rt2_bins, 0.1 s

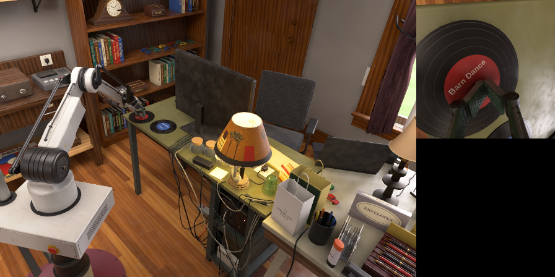R 967 -10 13, 42 -29 -86, 71 -48 51, 0. Base. Camera -775 -753 1096, 82 14 -56, 20 -98 5

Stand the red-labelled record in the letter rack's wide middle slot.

0 122 133 128 128 128 128 254 128 128 128
